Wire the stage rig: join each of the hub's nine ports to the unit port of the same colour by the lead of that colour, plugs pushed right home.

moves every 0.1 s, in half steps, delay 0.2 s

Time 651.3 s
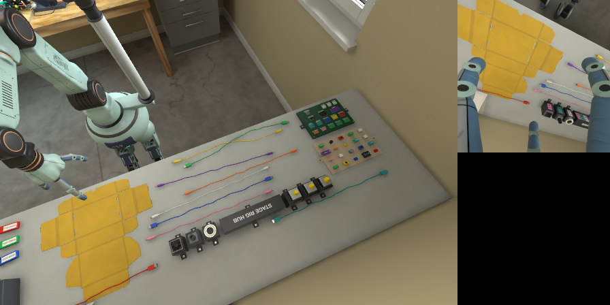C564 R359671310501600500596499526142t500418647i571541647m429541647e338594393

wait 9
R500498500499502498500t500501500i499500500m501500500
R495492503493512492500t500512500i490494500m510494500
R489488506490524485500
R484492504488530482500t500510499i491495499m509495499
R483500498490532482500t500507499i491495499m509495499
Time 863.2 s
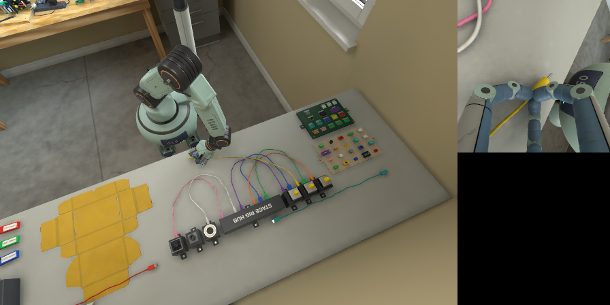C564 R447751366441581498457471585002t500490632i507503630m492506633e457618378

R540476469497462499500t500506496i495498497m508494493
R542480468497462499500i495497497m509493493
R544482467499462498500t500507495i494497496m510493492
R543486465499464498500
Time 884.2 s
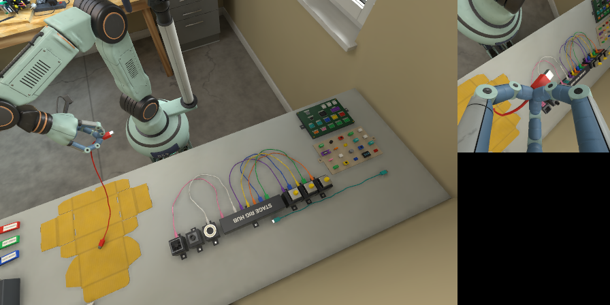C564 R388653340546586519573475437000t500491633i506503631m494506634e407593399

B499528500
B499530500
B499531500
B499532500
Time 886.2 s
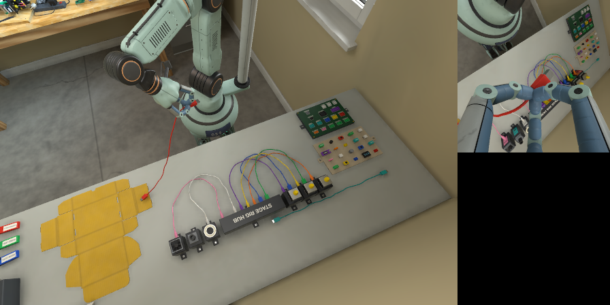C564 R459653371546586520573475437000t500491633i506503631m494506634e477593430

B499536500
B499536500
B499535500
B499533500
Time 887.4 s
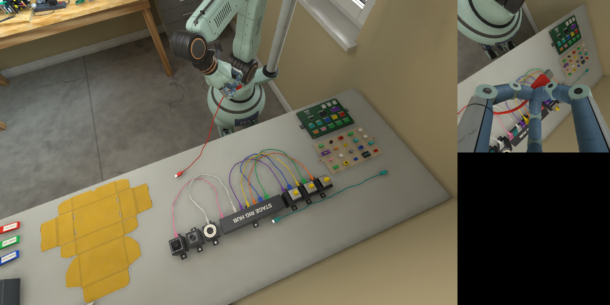C564 R498653389546587519574475437000t500491633i506503631m494506634e516593447

B500517500
B500514500
B500512500
B500510500
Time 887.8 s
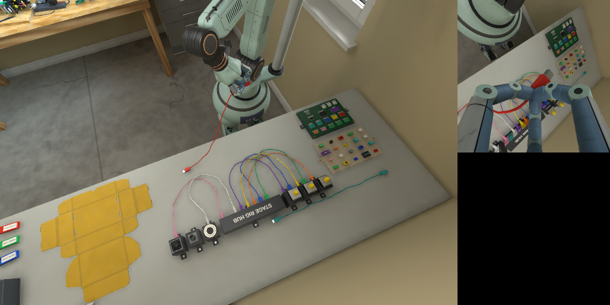C564 R505653392546587519574475437000t500491633i506503631m494506634e524593451

B500508500
B499505500
hold
hold
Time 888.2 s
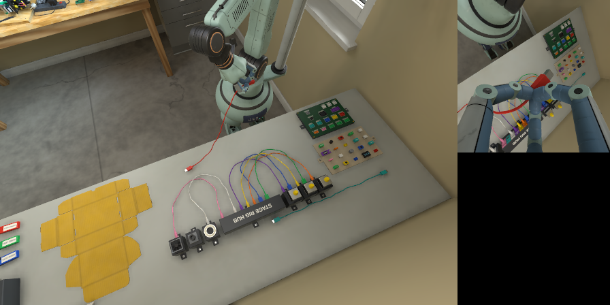C564 R509653393546587519574475437000t500491633i506503631m494506634e528593453

hold
hold
hold
hold
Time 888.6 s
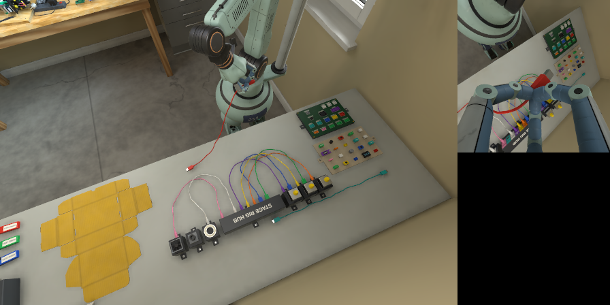C564 R509653394546586520573475437000t500491633i506503631m494506634e529593453

hold
R505500502496502502500
R507500501
hold
hold
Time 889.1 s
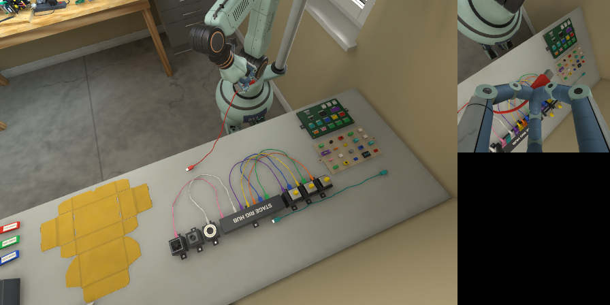C564 R509653394546587518573475437000t500491633i506503631m494506634e529593454

hold
hold
hold
hold
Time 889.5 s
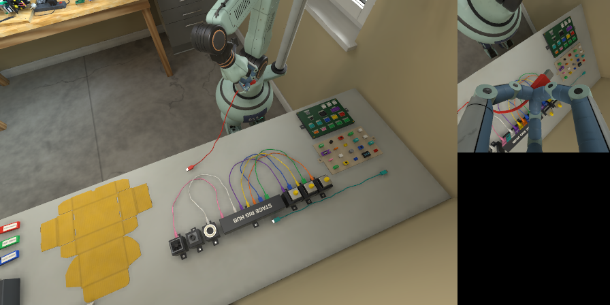C564 R510653394546587518573475437000t500491633i506503631m494506634e530593454

hold
hold
hold
R508506473495506507500
R519516446491514512500
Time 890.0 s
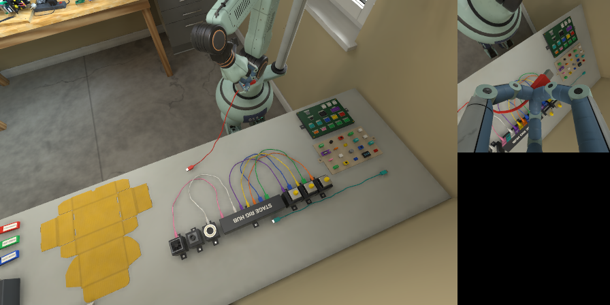C564 R510653394546587518573475437000t500491633i506503631m494506634e530593454

R532522430486518512500t500514489i486492488m518487482
R545524425482522512500t500516487i484491485m520486479
R569518444478522510500t500517485i482490483m522485476
R592512468475522505500t500518485i481490482m523484475
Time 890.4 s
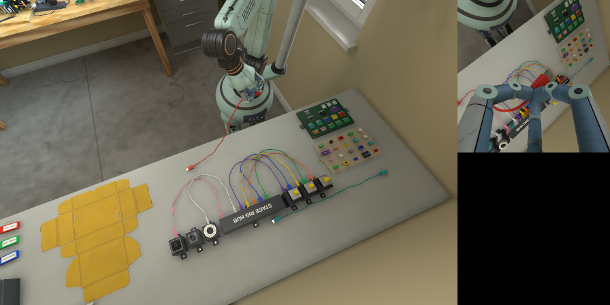C564 R515657382540591507568475431000t500491633i506503631m494506634e528593455

R603506492474520498500
R606504506476520493500
R606510510481520486500
R605516513485518481500
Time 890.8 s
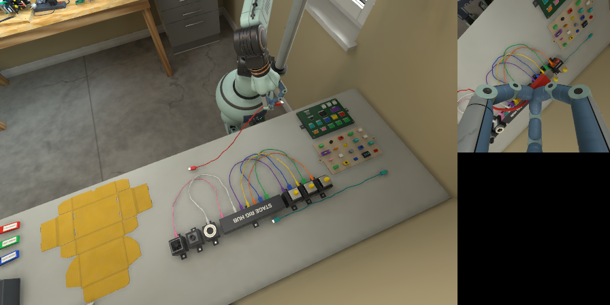C564 R534660375537592486558465427000t500491633i506503630m494506634e526593467

R603526512491518480500
R600536511499518478500
R591550507506522478500
R579564502512526480500
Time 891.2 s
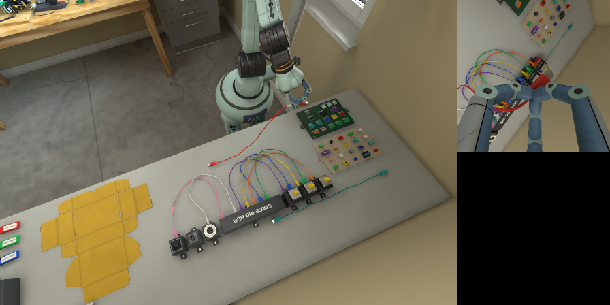C564 R557664377545585473542453423000t500491633i506503630m494506634e517595479

R560572497516528484500
R544576492518530488500
R531576490516532491500
R524576489517534493500
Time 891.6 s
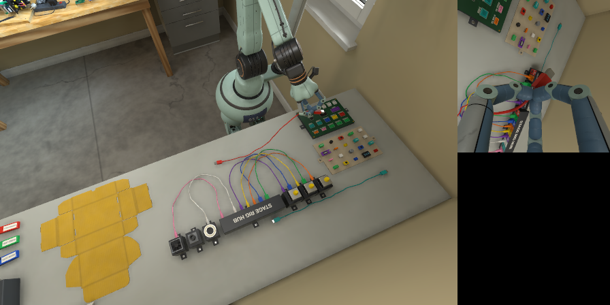C564 R573678377550582472521457412000t500492633i506503631m494507634e510594471

R517574489516534496500
R514576488514534497500
R512578489512534498500
R511578487511536499500
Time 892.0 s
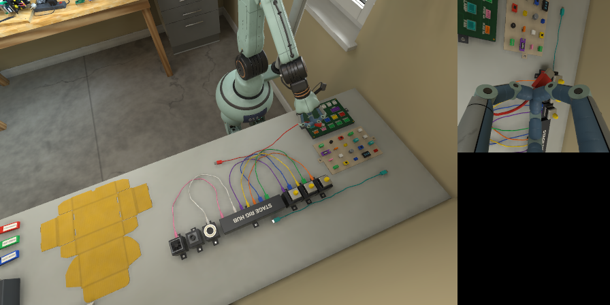C564 R577694374545584470496468405000t500492633i506503631m494507634e513592457

R512578484509536500500
R514578483509536500500
R514572481507534501500
R514564476503532501500
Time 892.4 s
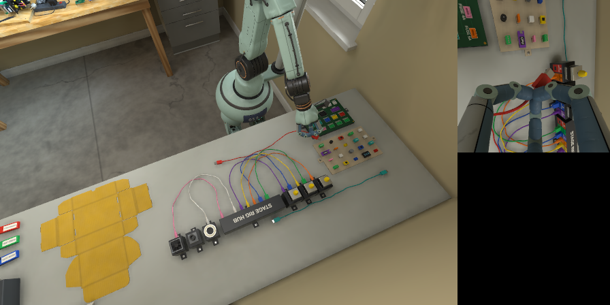C564 R580712371537586466470477408000t500492633i506503631m494507634e522593442

R518564470500532500500
R521566463496534497500
R523564458493534495500
R523560455492534493500
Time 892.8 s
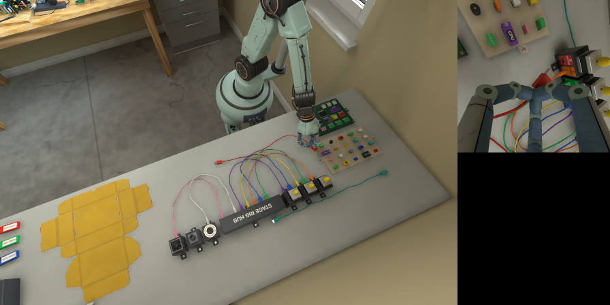C564 R583727365527587460447479418000t500492633i506503631m494507634e534597426

R520552457490530494500
R517542461490526494500
R511526474493518495500
R506510490t500516487i483491484m520485478
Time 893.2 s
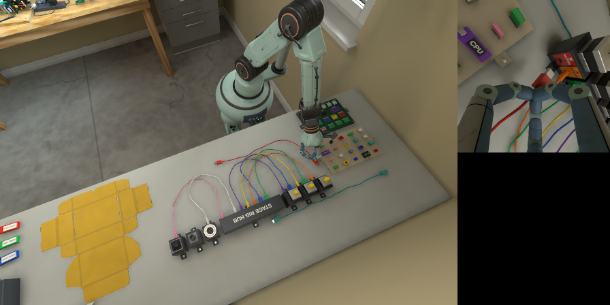C564 R587740355520584449428477434000t500492633i506503631m494507634e548607413

Rt500515489i485492487m519486481
Rt500513490i486492489m517487483
hold
R499508489499500503500
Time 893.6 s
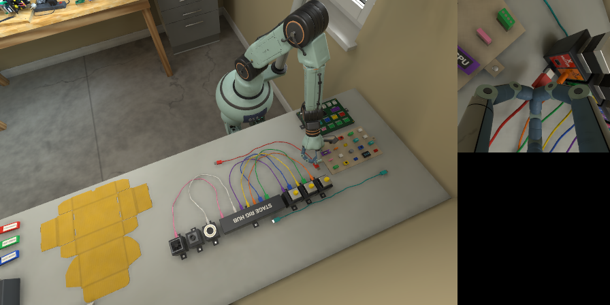C564 R588742353518582446424477439000t500492633i506503631m494507635e552611409

R495522475500500504500
R498524467500500504500
R505516468
R507508476
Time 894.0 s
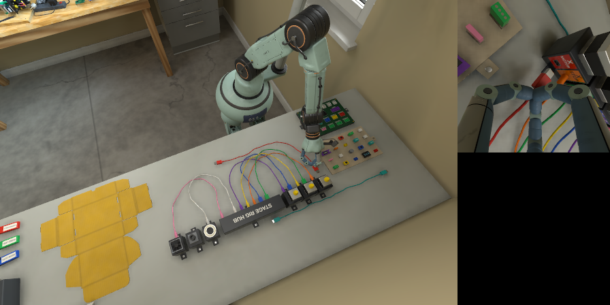C564 R588745349516583446425475439000t500492633i506503631m494506635e553612407

R506502485
R504500491
R504498491
R504498491
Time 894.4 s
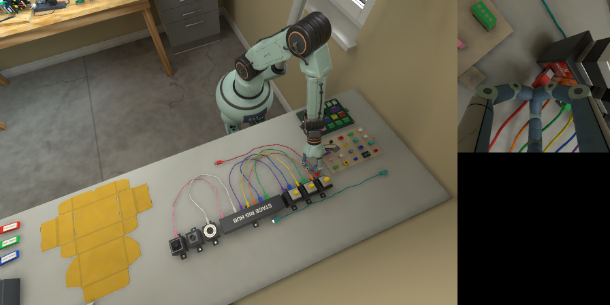C564 R589747345516583446425474439000t500492633i506503631m494506635e554615404

R504500491
R503500489t500515488i484491486m519486480
R502500492t500517486i482490483m521485477
R502500495500502500500t500518485i481489482m523484475
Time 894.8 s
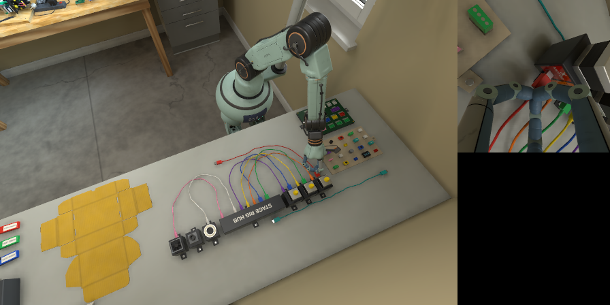C564 R590747343516583446425474439000t500492633i506503631m494506635e554616403

R501500497i481489481
hold
hold
R502500495
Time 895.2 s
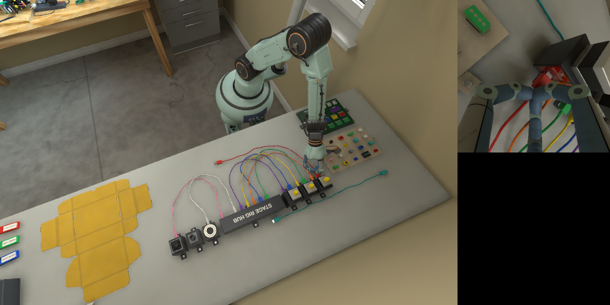C564 R590747343515583446425474439000t500492633i506503631m494506635e554616403

R504500491
R505500488
R506498485
R507498480
R509500479498500501500
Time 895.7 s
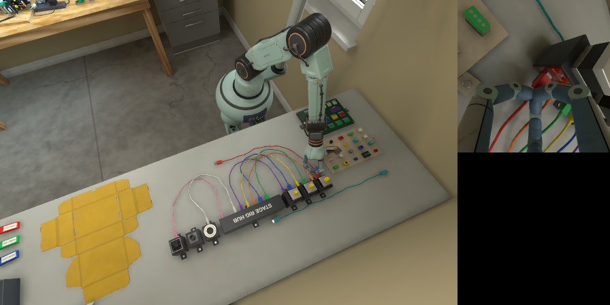C564 R590747343515583446425475439000t500492633i506503631m494506635e555616403

R508500477
R508500477
R506500481
hold
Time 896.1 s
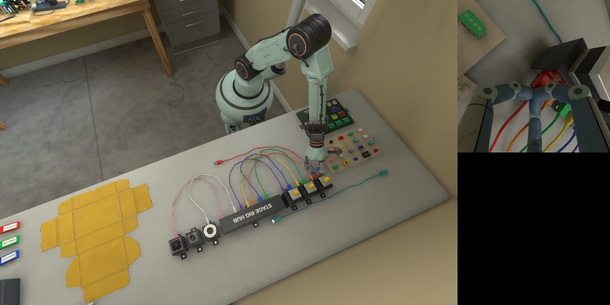C564 R591746341515583446425474439000t500491633i505503631m493506635e555617403

hold
R503500489
R502500495
R499500498
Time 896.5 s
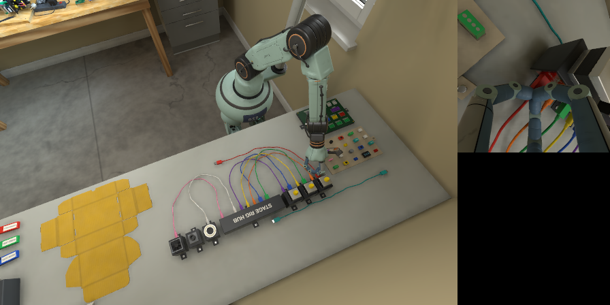C564 R591747341515583446425474439000t500491633i505503631m493506635e555617402

R498500501
Rm523484474
Rt500517486i482490483m522485476
Rt500514489i486493488m518487482
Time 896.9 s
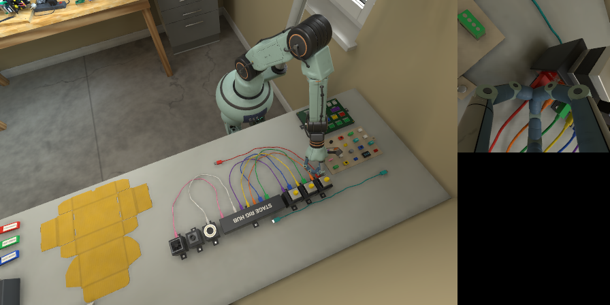C564 R591746341515583446425474439000t500491633i506503631m494506635e555616403

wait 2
Rt500509492i491495492m512490487
Rt500501497i500500498m502496494
Rt500495499i506504501m495501497
R500500500t500494499i507505502m493501498
Rm493502499
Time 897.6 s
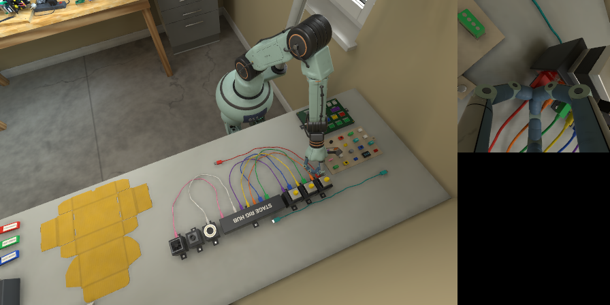C564 R590747341515583446425474439001t500490633i506503630m493506634e555617403

Rt500498500m494502500
Rm496501501
hold
hold
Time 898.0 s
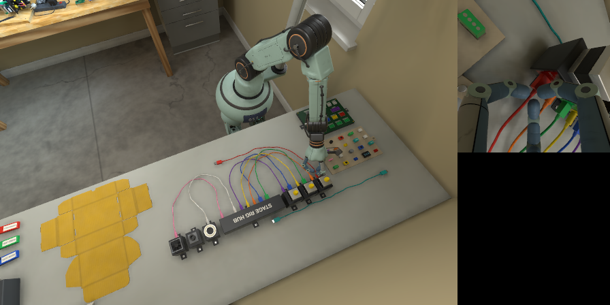C564 R590746341515583446425474439013t500485632i512507632m487507631e555617403

Rm499501501
hold
Rm499501501
hold
Rm500500501
R496496502t500494500i505503500m495504501
R481480511500504500500m494504501
R459466520500510500500m493504501
R439464526500522500500m498501500
R428472526500532500500m501499499
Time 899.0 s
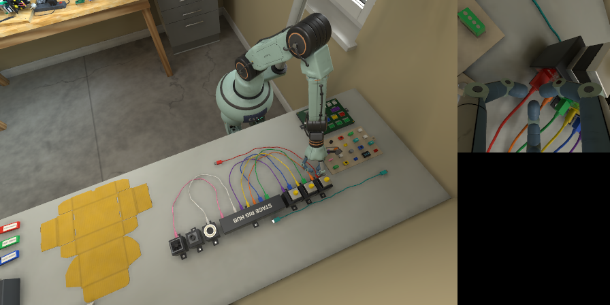C564 R589745342514583446424474440022t500481632i516509632m483510633e553615404

R421480523498536501500
R418486522499538503500
R418488522499538503500
R418490520498538501500
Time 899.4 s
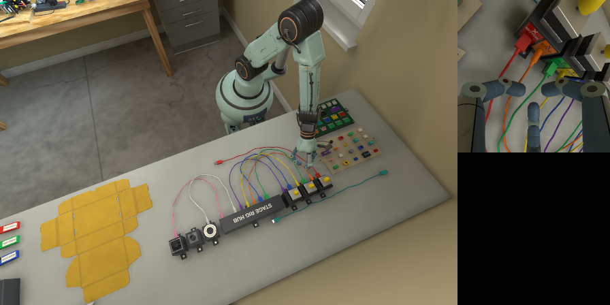C564 R573738347503582443413474457026t500479632i518510633m481511633e547608410

R417494518498538501500
R417496518501536502500
R415498519501538502500
R416498517499538503500
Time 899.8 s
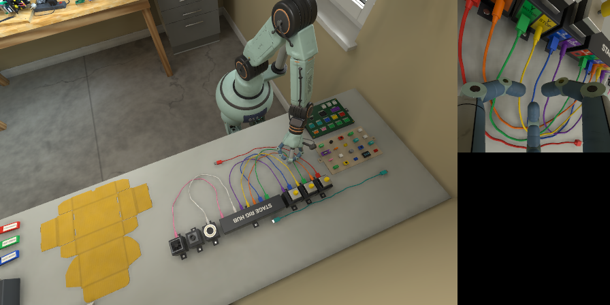C564 R555736352487582444405474484026t500479632i518510633m482510632e542605413

R416500517499538503500
R417502516499536503500
R417502516501536502500
R415502515501538502500
